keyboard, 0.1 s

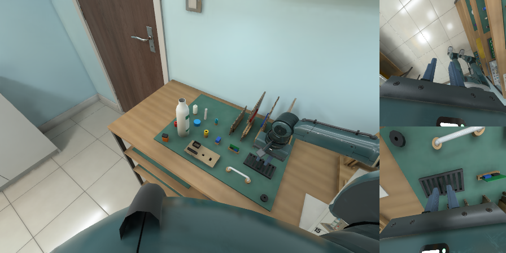R 291 577 339, 0 100 0, -79 0 61, 20. L -400 218 121, 0 100 0, 98 0 21, 31. Base. Head -12 48. Camera 634, 0 74 67, 100 0 0

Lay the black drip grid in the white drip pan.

R> d1 f7 w1 x5
